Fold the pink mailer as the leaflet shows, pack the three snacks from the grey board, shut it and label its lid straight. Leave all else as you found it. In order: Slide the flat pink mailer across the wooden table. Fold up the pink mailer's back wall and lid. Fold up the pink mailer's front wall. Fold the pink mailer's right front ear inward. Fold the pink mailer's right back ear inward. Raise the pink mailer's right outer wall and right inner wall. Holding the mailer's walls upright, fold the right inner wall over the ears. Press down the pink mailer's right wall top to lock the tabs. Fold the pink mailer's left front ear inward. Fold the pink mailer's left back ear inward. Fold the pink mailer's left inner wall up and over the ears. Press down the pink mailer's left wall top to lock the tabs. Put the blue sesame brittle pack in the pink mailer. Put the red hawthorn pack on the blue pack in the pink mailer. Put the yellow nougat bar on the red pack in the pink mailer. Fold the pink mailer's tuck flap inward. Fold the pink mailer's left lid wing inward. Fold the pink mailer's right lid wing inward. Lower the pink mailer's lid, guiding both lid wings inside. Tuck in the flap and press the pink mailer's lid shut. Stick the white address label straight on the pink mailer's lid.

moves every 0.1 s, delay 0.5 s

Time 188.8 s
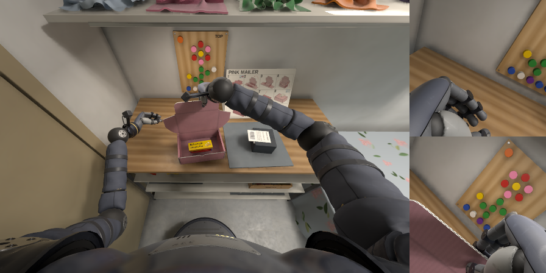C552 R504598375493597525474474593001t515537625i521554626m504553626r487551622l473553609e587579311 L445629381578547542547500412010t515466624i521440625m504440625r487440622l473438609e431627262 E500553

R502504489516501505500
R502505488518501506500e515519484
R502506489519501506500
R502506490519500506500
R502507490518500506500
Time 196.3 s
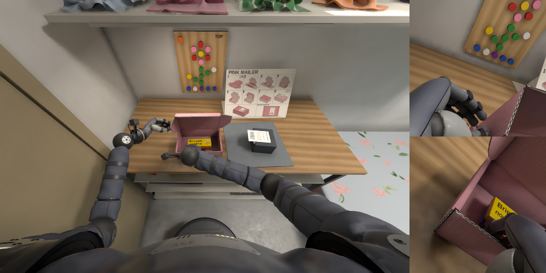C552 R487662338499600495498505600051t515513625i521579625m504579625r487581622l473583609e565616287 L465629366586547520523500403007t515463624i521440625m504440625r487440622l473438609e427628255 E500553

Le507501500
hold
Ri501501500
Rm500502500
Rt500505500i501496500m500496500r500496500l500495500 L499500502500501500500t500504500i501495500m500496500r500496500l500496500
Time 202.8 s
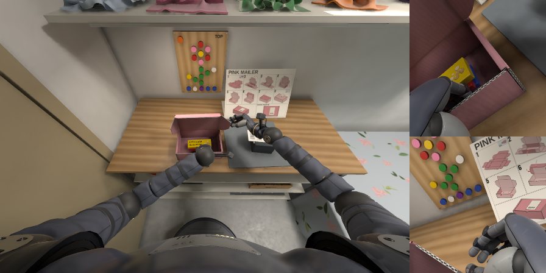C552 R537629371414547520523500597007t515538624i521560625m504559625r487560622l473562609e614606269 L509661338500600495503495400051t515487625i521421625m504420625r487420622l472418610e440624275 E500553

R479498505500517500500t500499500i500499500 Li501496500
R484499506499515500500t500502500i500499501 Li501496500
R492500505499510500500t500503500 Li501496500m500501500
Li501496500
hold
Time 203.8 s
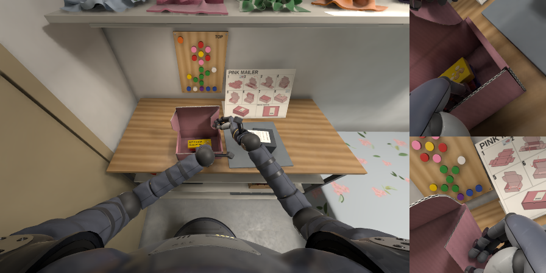C552 R520627370420547537542500591010t515534625i521558625m504559625r487560622l473562609e588625262 L509662338500600495503495400052t515487625i521420625m504419625r487420622l472418610e440624275 E500553

Le512508486
hold
Ri501503501
Li500499501
hold
Ri500502501
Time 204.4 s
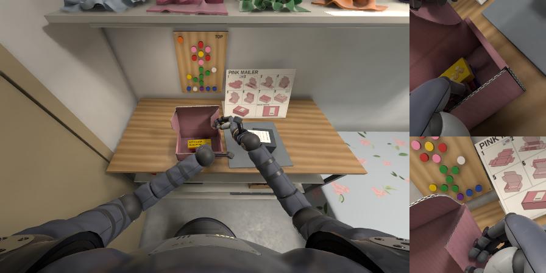C552 R520627370420547537542500591010t515534625i521559625m504559625r487560622l473562609e587625262 L509661338500600495503495400052t515487625i521419625m504419625r487420622l472418610e443626271 E500553

R500501501500499500500t500497500i500505501m500503500r500503500l500503500 Lt500503500i499496500m500497500r500496500l500496500
R505502499500493500500t500489499i500515500m500512500r500512500l500512500 Lt500512500i499486499m500488500r500488500l500489498
R512503498500487500500t500481499i500525499m500519500r500518500l500515501 Lt500515500i499480498m501484500r500485500l500487497
R518503498500484500500t500475499i500535497m500523500r500524500l498524500e555464518 Li500478498m501481500l500490497
R520504499500484500500t500473500i499538495m500525500r500526500l499522498 Li500483497m501482499
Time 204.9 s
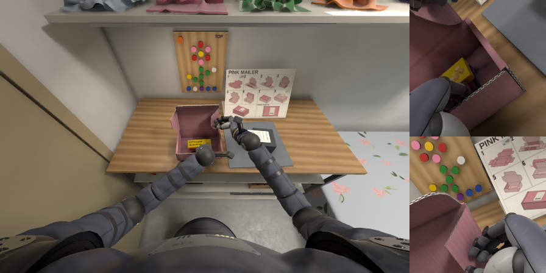C552 R520627370420547537542500591011t515534625i521560625m504559625r487560622l473562609e587625262 L509661338500600495503495400052t515487625i521419626m504420626r487420622l472418610e444626271 E500553

R526502507499488500500i499528495m500518500l501516497 Li500499500m500481500
R533498516499493500500i500504501m500511500l501508497 Li500507502m500482500
R530493516504494498500i500491504l500505498 L498488502i500509502m500484500
R518490509511494496500i500488504 L498466503
R509487504514493494500 L498448505499501500500m500495499
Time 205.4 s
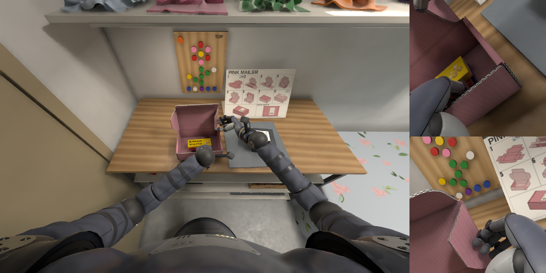C552 R525628368415547522524499597057t515513624i521589624m504581625r487581622l472583610e608612269 L509661338500600495503495400081t515501625i521398624m504412625r487405622l472404607e444626271 E500553

R506486501515493494500 L494445503500503500500m500508501
R506486501515493493500 L482453502501508499500m500512501e483489517
R504488501515493493500 L467466503502513499500e460488512
R502489502516493493500 L456475504503517499500
R500490502516493494500 L453480503503519499500
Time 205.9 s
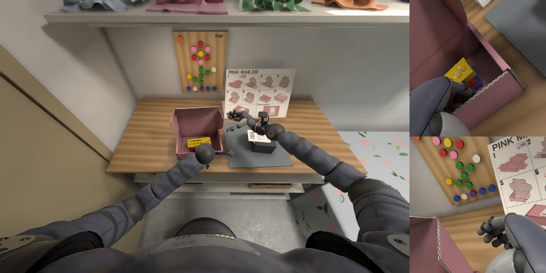C552 R538625372414549514510489599084t515498624i521597625m504595625r487596622l472596606e620595275 L509652338500600493503493400089t515502624i521404626m504392624r487404622l472403606e445625273 E500553

R500490502516493494500 L454482502503519499500
R500491501515493493500 L455482503503519499500
R498492501515493493500 L454482503503519498500
R497493502515493493500 L454483503503518498500
R496493502516493493500 L456484505503518498500
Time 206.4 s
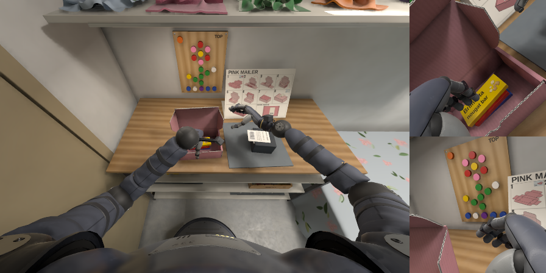C552 R541619374419555518494462592083t515498624i521596625m504595625r487596622l472597606e617601272 L494632340500600497481497402083t515502624i521404625m505403625r487404622l472403606e426619278 E500553

R495493502516493494500 L460484509504518497500
R496494501515493494500 L467484516505518495500
R496494501515493493500e492502507 L475484522506516493500
R496494502515493493500 L482485528508515491500
R495494502515492493500 L486486532508514490500
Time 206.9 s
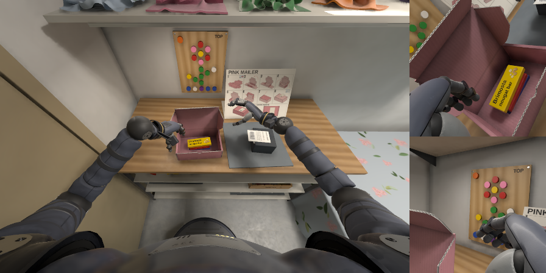C552 R540614375423560524477439576083t515498624i521596625m504595625r487596622l472597606e610608272 L469622342503600503449504414083t515502624i521404625m505404625r487404622l472403606e399608271 E500553

R494494502515493493500 L488487533508514490500
R492495502515493494500 L489487533509514489500
R484503501513494495500 L493490531509512488500
R475511500509496496500 L498493527510510487500
R478511499505498497500 L505499520510506486500
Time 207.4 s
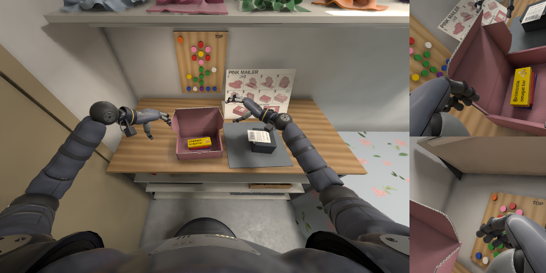C552 R538611376427561531460425552083t515498624i521596625m504595625r487596622l472597606e604610276 L455614353517598512427521435083t515502624i521404625m505404625r487404622l472403606e392600271 E500553

R491505500502499499500 L512504513510502485500
L517508508510498485500
R501499499 L520510505510496484500
L521511503510496484500
R500500500 L521511503509496484500
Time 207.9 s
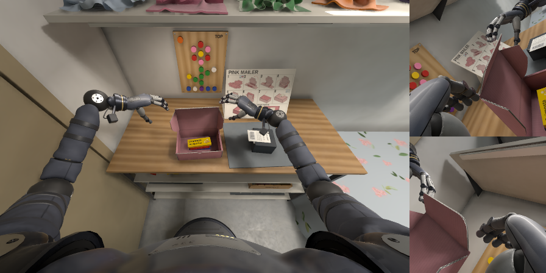C552 R529612377430560538447420530083t515498624i521596625m504595625r487596622l472597606e597612279 L453608370542588522422547458083t515502624i521404625m505404625r487404622l472403606e400603279 E500553

L515508502506497489500
L507504501503499495500
hold
hold
hold
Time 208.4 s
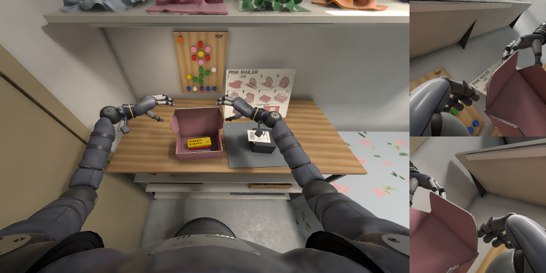C552 R528613377430560538447420529083t515498624i521596625m504595625r487596622l472597606e596613279 L463612375564567538442574466083t515502624i521404625m505404625r487404622l472403606e414616274 E500553

hold
hold
L502499499
hold
hold
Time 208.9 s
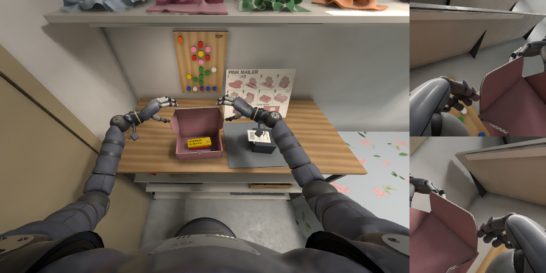C552 R529613377430560538447420529083t515498624i521596625m504595625r487596622l472597606e596613279 L466613375568560542449580468083t515502624i521404625m505404625r487404622l472403606e417618273 E500553

hold
R493501501498499496500 L505501498497497504500
R485501502497499493500 L511501496495494507500
R482500498497501493500 L515501494496494506500
R482501492497502494500e509494502 L516501493497496504500
R483502490498498496500e505495503 L517501492498501503500
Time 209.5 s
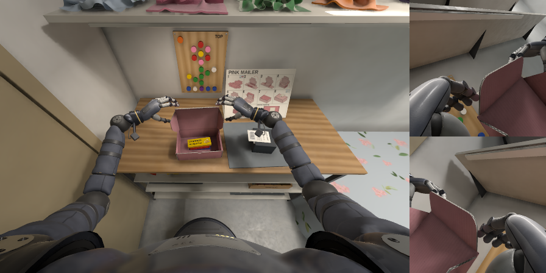C552 R529613377430560538447420529083t515498624i521596625m504595625r487596622l472597606e596613279 L466613375568560542448580468083t515502624i521404625m505404625r487404622l472403606e417618273 E500553

R486502490499493498500 L516502492499506503500
R491502490499490499500 L511502492499510501500
R496503490499488499500 L506503491499512500500
R498503490500487500500t501502501 L503503490500513500500
R498503490500488500500i501499500 L503503490500513500500t501498500
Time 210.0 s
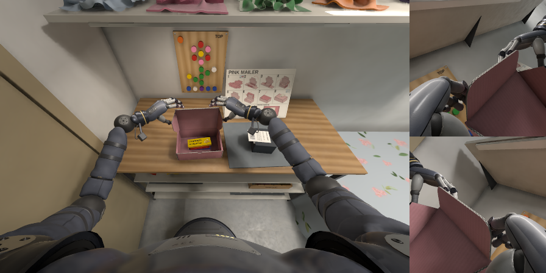C552 R520614375437570534438428532084t514497624i521596625m504595625r487596622l472597606e599609283 L474614372559569541443572460084t514503624i521404625m505404625r487404622l472403606e414618271 E500553

R499504490500489500500t502503501 L503504490500512500500i501501500
R500505490500489499500 L502505490500511501500t501497500
R500505490500490499500 L502505491500510501500
R499505490499489499500t501503500 L502505490499510501500t501496501
R498508487499486498500 L503508487499513502500
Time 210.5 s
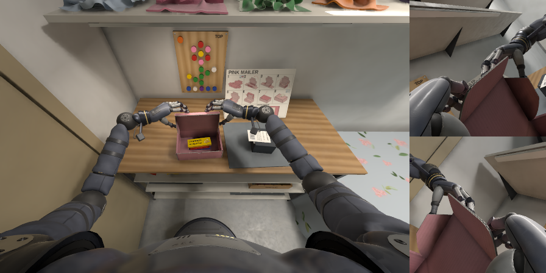C552 R517615369432571520432429519085t514496624i520596625m504595625r487596622l472597606e596608286 L477615366565571528435571472085t514504624i520404625m505404625r487404622l472403606e415616274 E500553

R498511485500484497500i500498501 L504511485500516503500
R498513484500484495500t500503500 L504513484500517504500
R498514484500484494500 L505514484499517506500i501502501
R499516485501485494500 L504515485499515506500t501496501
R499517486501486495500t500503501 L504516486500513506500
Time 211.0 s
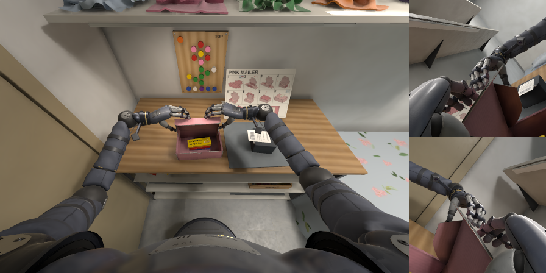C552 R517618363431572504428431504084t515497624i521596625m504595625r487596622l472597606e593606290 L478618360568572513429569486084t515503624i521404625m505404625r487404622l472403606e415614278 E500553

R499518486501488494500t500503501 L503518487501512506500i500502500
R498517488501490494500t500503501 L503517489501511505500t500497500i499500500r500502500l500502501
R499511493501494496500 L502511493500507503500t499494500i499501500m499502500r500504500l500504502
Ri500501500 Lt499493500i499502500m500503500
Lt500493501i500503500m500504500r500503500
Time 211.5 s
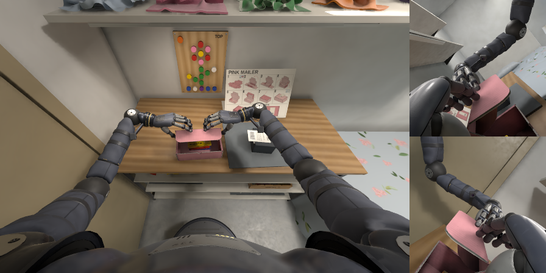C552 R517626354439578486424437482083t516498624i521596626m504596625r487596622l472597606e589603295 L480626351562578494423563507083t515502625i522404626m505404625r487404622l472403606e416611283 E500553

R500500500500500500500r500498500l500498501 Li500503500r500503500l500502501
Rt500506501i500498500m500498500r500496500l500496502 Lm500504500
Rt500507501i500497500m500497500r500496500 Lt500497500i500501500
Lt500499500
Li500499500m500503501
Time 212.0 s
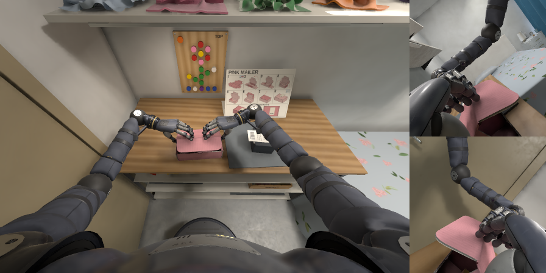C552 R517631350444581481423441474083t515498625i521595626m504597625r487596622l472597606e587603296 L480631348558581488421559516080t515499625i521406626m504403625r487408622l472407608e418611285 E500553

Ri500498500m500497500r500499500 Lt499500500
Rl500499500 Lm500502500
Rt499504500m500497500 Lt500499500
Rr500499500 Lt500499500
Rt499502500i500499500m500498500
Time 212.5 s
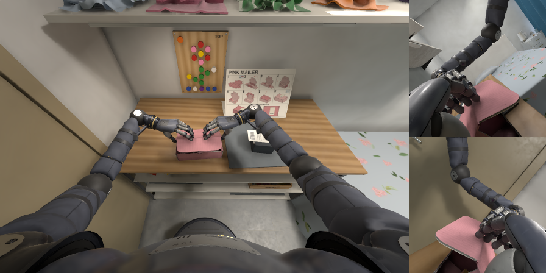C552 R517631350444581481423441474079t516501625i521594626m504596625r487592622l472593608e587603296 L481631348558581488421559516079t515499625i521407626m504404625r487410622l472408608e418611285 E500553

Rt500501500r500499500l500499501 Lt499499500
Rt499500500i499500500
Rt500499499i500501500 Lt499499500
R505496499502501494500 Lm500501500
R512490498504502487500m500499500e522489499 L500500500t500501500m500499500
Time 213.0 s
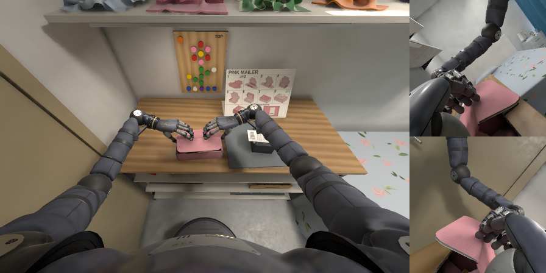C552 R517631350444581481423441474078t515502625i521593626m504596625r487591622l472592608e587603296 L480631348558581488421559516081t516501625i521406626m504404625r487410622l472408608e418611285 E500553

R512487498505503483500m500498500r500498500 L490494501498498501500t500502500i500498500m500498500r500498500l500498499
R507488499505505483500t500499500r500505500l500505498 L476486502495495501500t500503500i500497500m500497500r500496500l500497499
R501490499505506483500t500498500i500502500m500501500r500506500l500506498 L473488504492492501500t500504500i500495500m500496500r500495500l500496498
R499491499504506482500 L481498507489489501500t500506499m500494500r500490500l500493497
R499491499504507482500 L490505510486487502500i500497500r500491500l500493497
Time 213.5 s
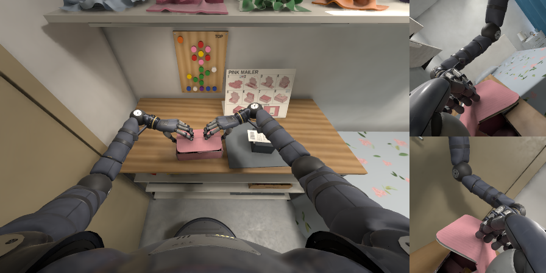C552 R519629350452586484418449474079t515500624i521594626m504595625r487590622l472591609e592601296 L480631348558581488421559516081t516501624i521406626m504404625r487410622l472408608e418611285 E500553

R499492499504508483500m500500501 L493506511486487502500i500496499r500492500l500493497
R498493498503509484500 L493506510486487502500l499494497
R497493497502510484500 L492507509486487502500t500501500
R496494496501512485500 L492507510486487502500i500499500
R495495496500513487500 L493507510487487502500e493498498
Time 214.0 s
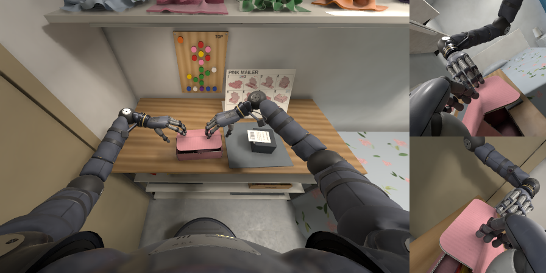C552 R522624350482598496404481480083t515498624i521596626m504596625r487596622l473595607e599593298 L471628351558580484419558493094t516508624i521400626m504397625r487400622l473403606e413609284 E500553

R495497496500515489500m499498500 L494507510487487503500
R494497496500517491500 L493507510486487503500
R493497495499518494500 L493507510486487502500
R493498495499518496500 L494508510487487502500
R492499495500519498500m500501500 L495510510487487502500
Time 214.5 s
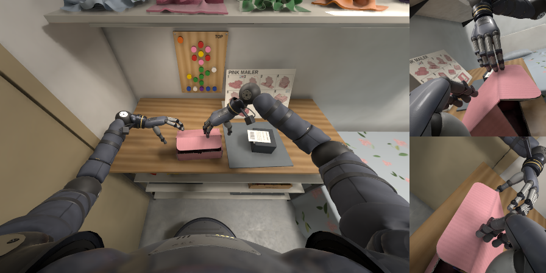C552 R521620348509600500400509500083t515498624i521596626m505596626r487596622l473595607e599587302 L467631356560577478423548459096t515510623i521396625m504396625r487397622l472398603e410609282 E500553

R491500495500519499500 L496512511486486502500
R492500495500519500500 L498515511486486502500
R492500494500519501500 L501518511487487502500
R494500496500513501500 L504521512487487502500
R498501498500505500500i500502499 L506524512487487502500
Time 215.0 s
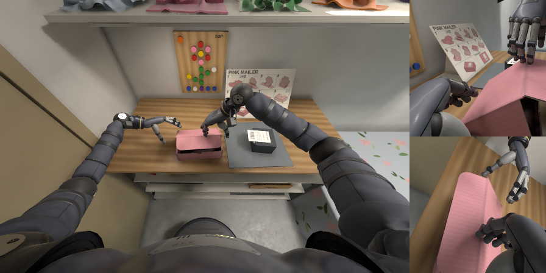C552 R518619346519598494407520532082t515498624i521595626m504595626r487596622l473595607e597587303 L463635361563573473434531431096t515510623i521396625m504396625r487397622l472398603e408608282 E500553

L511526508489489502500
R500501500500500500500 L518525503492492502500
L515517499495495501500
L507507499
R500500500
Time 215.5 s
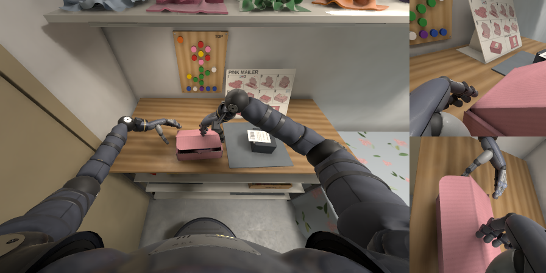C552 R514619343516598490419519555082t515498624i521595626m504596626r487596622l473595607e596589303 L464646367567568471453508412096t515510623i521396625m504396625r487397622l472398603e411609283 E500553

hold
hold
Ri500501500 L500500500
hold
L499501500
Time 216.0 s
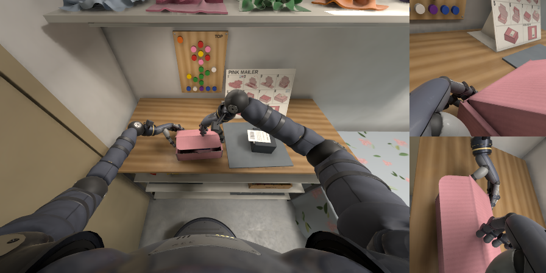C552 R514619343515598490419519555083t515498624i521596625m504596626r487596622l473595607e596589302 L470653368569566471461500408096t515510623i521396625m504396625r487397622l472398603e415611283 E500553

hold
L500500500
hold
Ri500501501
R498501501500502500500t500508501i500493501m500495500r500495500l500494502 L500500499
R490501501501509500500t500514500i500488500m500488500r500489500l500488502e493500503 L500500496500500501500
R483503501501515501500i500491499r500489500l500489502e487502505 L499500494
R479503501501517501500t500509500i500491500m500489500r500490500l500497500
R479503500501518501500t500505500i500499500m500497500l499499499
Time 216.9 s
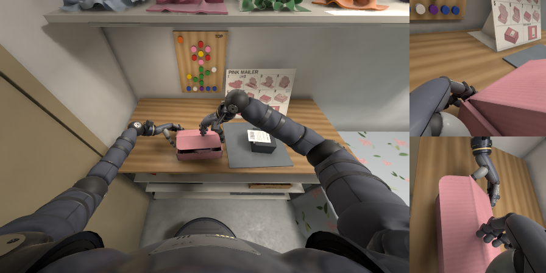C552 R514619343516598490419519555083t515498624i521596625m504596626r487596622l473595607e596589302 L470653368569567471461500408096t515510623i521396625m504396625r487397622l472398603e415611283 E500553

R480503501502518501500t500516499i500493500m501495499 Li500502501
R481503500502517501500t501527494i500488498m501492498l500498500 Li499503501
R481503500502517501500t500498500i500501500m500498500
R482503500503517502500
R485504499504517502500i500511501 Li500502501
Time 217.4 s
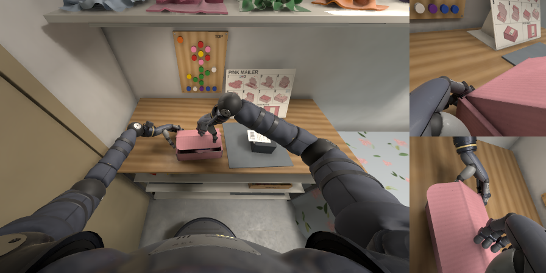C552 R507620344512599488432517572055t515512624i521581625m504583626r487583622l473584609e589590305 L469653366568567471461500408096t515510623i521395624m504396625r487397622l472398603e414611281 E500553

R487505498505516501500i501507500
R487504499505516501500i501504500m500501500 Li500503501
R487503499505517502500
R487504498505517502500i500498500
R489504498506514501500
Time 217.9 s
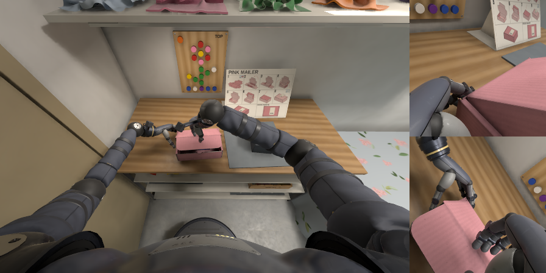C552 R497621344505599490459511590046t515518624i521578625m504579625r487581622l473583609e579595305 L470653366568567471461500408096t515510623i521396625m504396625r487397622l472398603e414611281 E500553

R494504499509508501500i499497500 Li501500500
R498504499511502501500
R500504499512500501500e507502498
R501504501513500501500
R500506502516500501500
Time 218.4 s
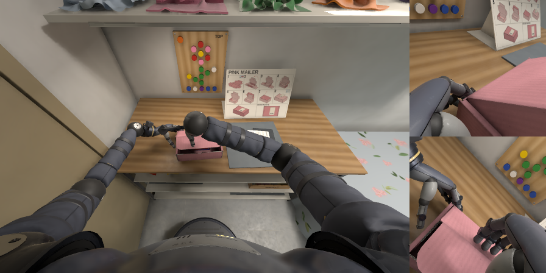C552 R490623344500600499488501599053t515514624i522582625m504581625r487581622l473583609e568599304 L469653366568567471461500408096t515510623i521398625m504396625r487397622l472398603e414611281 E500553

R500508503517500501500
R500509505515500501500t500501500
R500511507511500501500t500502500 Li500499500
R500514510506500501500
R500516511503500500500t500503500
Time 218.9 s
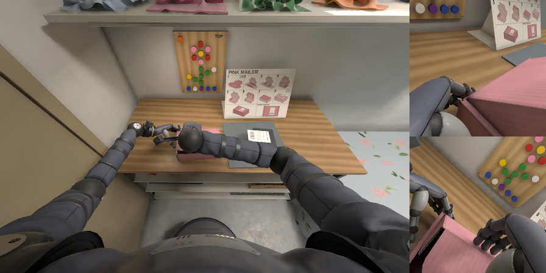C552 R489625345499598520493480598053t515512624i521580625m504581625r487581622l473583609e571601302 L469653366568567471461500408096t515510623i521398625m504396625r487397622l472398603e414611281 E500553

R500517507504500500500
R500516502506500501500t500504500e502504496
R501515500506500501500 Li500502500
R501513499505500500500t501504500 Li500503501
R501512497t501505500
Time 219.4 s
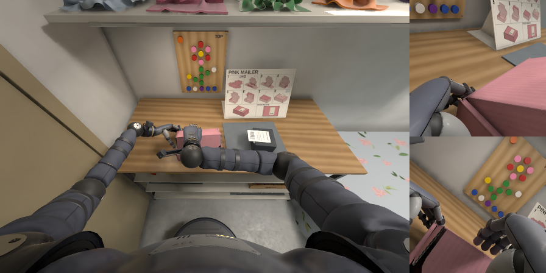C552 R488630349497592540493460591054t515511624i521580625m504581625r487581622l473583609e573604300 L469653366568567471461500408096t515510623i521396625m504396625r487397622l472398603e414611282 E500553

R501510497498500500500
R501508499489500499500 Li501504501
R501505500483500498500t501504500i501500500
R501504501480500498500t501507500i500498500r500495500l500496500
R501504500480501498500t501508499i500496500m500497500 Li501504501
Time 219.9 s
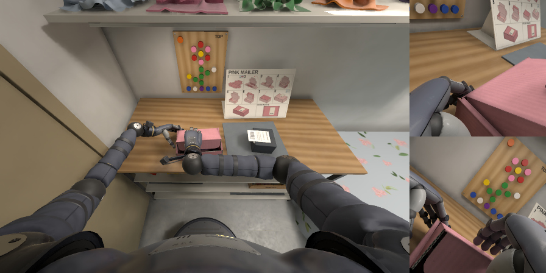C552 R488637349496588547493452588053t514512624i521581625m504581625r487581622l473583609e573606297 L469653366568567471461500408096t515510623i521395624m504396625r487397622l472398603e414611282 E500553

R501505499483501498500m500498500e495494506
R501505498486500499500t500506499i500496500m500496500r500497500l500497500e496494505 Li501504501
R501505498487500499500e497496504
R501506498487500499500t500503500i500498500r500498500 Li500504501
R501506499485500499500t500501500m500497500l500499500
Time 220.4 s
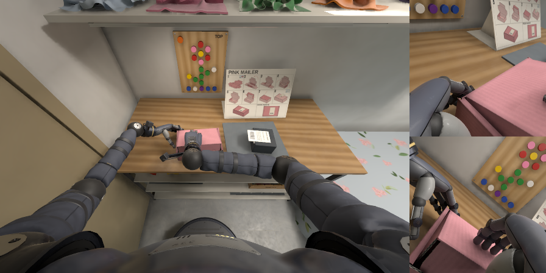C552 R488640347498597526492474596052t515515625i521581625m504582625r487579622l473581609e572605299 L469653366568567471461500408096t515510623i521396624m504396625r487397622l472398603e414611281 E500553

R500506500484500498500m500497500r500498500l500498500
R500506501485500498500t500496500i500501500m500499500r500505500l500504500
R500505500487500499500t500495500i500502500m500501500r500507500l500506500 Li500503501
R500503500492500500500i500502500 Li500504501
Li500505501
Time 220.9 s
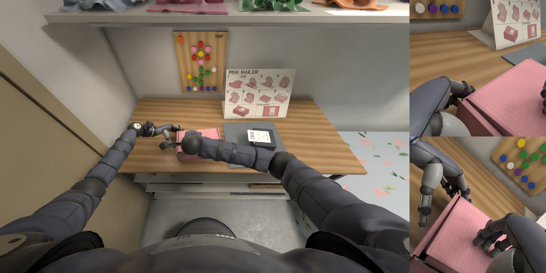C552 R489642345500600502493498600046t515519624i521578625m504580625r487575622l473577609e569603301 L470653366568567471461500408096t515510623i521398625m504396625r487397622l472398603e414611281 E500553

Ri501502500
Li500506501
hold
Ri501502501
R501499499t500505500i500496501m500495500r500495500l499496500 Lt500497501i500504501m500504500r500503500l500502501
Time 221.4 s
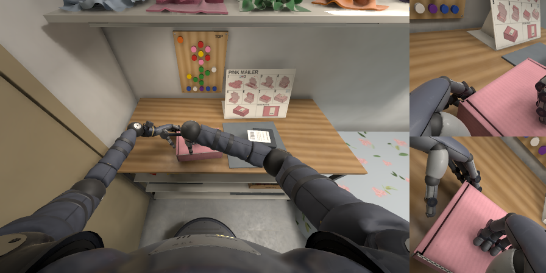C552 R489644345501598481493519598050t515514624i521579625m504580625r487581622l473582609e566602303 L469653366568567471461500408096t515510624i521400626m504396625r487397622l472398603e414611282 E500553

R504487499t500507500i500498500m500499500
R507477501499498500500t501518498i500491499m500496499l500496500 L496495500500500501500i500502501l500502501
R510477503498492500500t502528493i500486497m500493498 L483482501499499503500
R515484504497486499500t500498500i500500501m500500501 L476470500498498507500i500500501
R525487507497482499500i500504501m500500501e528485506 L484469492496496512500i500497499
R535487510496480499500 L497473484495495515500
R546486513496479499500 L503476480494495517500
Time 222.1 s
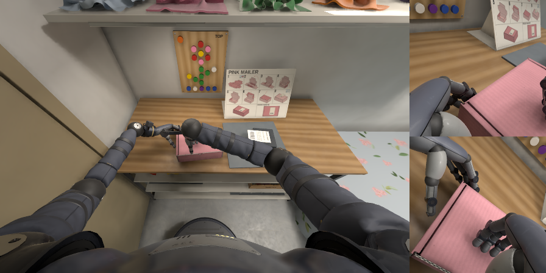C552 R490639345501598481492520598041t515521624i521576625m504577625r487576622l472578609e568600303 L469652366568568471461500408090t516507624i521403626m504400625r487399622l472401605e413611281 E500553

R553486515496479498500 L504476480494496517500
R557488516496478497500 L504477480494495517500
R559489518495477497500t500499501 L504477481494495517500
R561491518496477497500 L503477481494495517500
R561492517496477497500 L503477481494496517500
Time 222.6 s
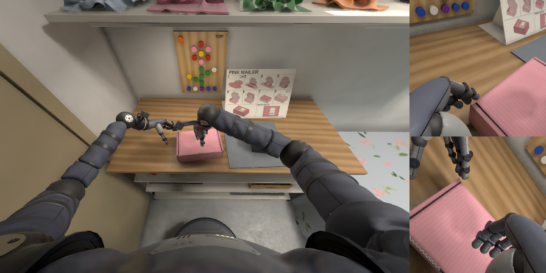C552 R506631349511597476461526589040t515520624i521575625m504575625r487576622l473578609e583593305 L462638361553579470469485406091t516507624i521401626m504400625r487400622l472402605e400603279 E500553

R558495515497476496500 L504477481494496517500
R553497515497476496500 L504480483495496514500
R547499513498477496500 L502489490497498508500
R539501510498478495500 L500497497
R529504507498479495500
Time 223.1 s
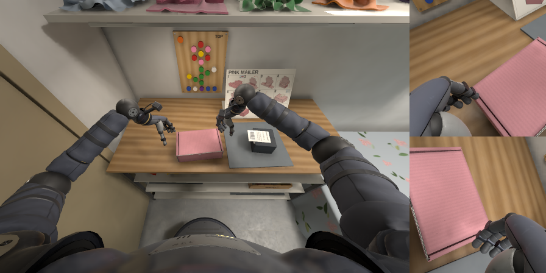C552 R539625358526594477431535563042t515518625i521575625m504575625r487576622l473578609e602584302 L463626350529589465486468406091t516507624i521401626m504400625r487400622l472402605e396595283 E500553

R518506504499480496500 L500500500500500500500
R508508502500482496500
R502508500500485496500
R500505499
hold
